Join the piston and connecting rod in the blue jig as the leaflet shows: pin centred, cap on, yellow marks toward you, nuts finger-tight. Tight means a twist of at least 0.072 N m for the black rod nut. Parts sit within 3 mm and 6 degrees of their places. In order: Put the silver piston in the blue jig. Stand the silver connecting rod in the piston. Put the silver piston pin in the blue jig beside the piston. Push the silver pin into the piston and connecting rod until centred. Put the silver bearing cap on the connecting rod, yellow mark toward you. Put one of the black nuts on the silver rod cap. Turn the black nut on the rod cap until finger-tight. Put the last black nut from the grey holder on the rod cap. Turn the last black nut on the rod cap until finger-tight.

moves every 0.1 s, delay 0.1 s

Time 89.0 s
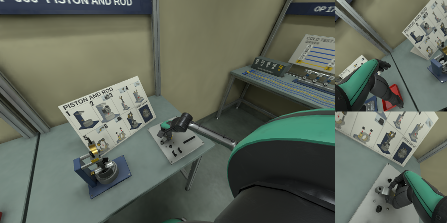C541 R502641357501600499444502583007t514530624i517560626m507543571r491540563l479539557e586591292 L391571274500600500554500416096t515512623i521394624m504394625r487393622l472396602e385541172

Rm500500497l500500498
Rt503522493m500500497r500500497l500500498
hold
Ri504479492m500500497r499501497l500501498
hold
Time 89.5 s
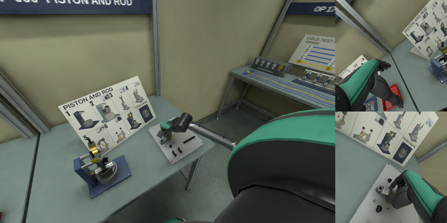C541 R502641357501600499444502583007t514530624i515560625m507543567r491540559l479540554e586591292 L391571274500600500554500416096t515512623i521394624m504394625r487393622l472396602e385541172

Rm500500497l500501498
R500494499
R500485499i503478491m500501498r500501499l500501499
R499475499500502500500
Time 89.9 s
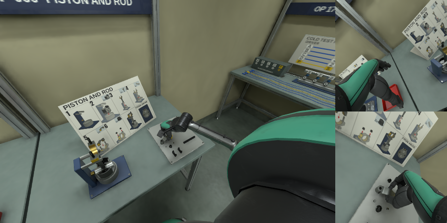C541 R502640357501600499444502583007t514531624i516561626m507544564r490541557l478541552e587591292 L391571274500600500554500416096t515512623i521394624m504394625r487393622l472396602e385541172

R496468498500506501500
R492463496500512500500t504522492r500501499
R488458493500517500500
R485455492500519500500
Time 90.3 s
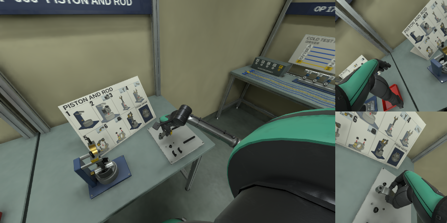C541 R499627356501600499454501589007t515531624i515561626m507544563r490542556l478542551e585591293 L391571274500600500554500416096t515512623i521394624m504394625r487393622l472396602e385541172

R484455490500520500500
R483457488500521499500
R480460486500521499500
R480469486500518500500
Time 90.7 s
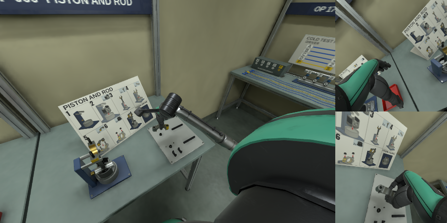C541 R493610352500600499480501598007t516531624i515561626m507544563r490543556l478542551e573595299 L391571274500600500554500416096t515512623i521394624m504394625r487393622l472396602e385541172

R484481489500512500500
R489490492500508500500t501521492
R491492493500506500500
R492493493499505500500
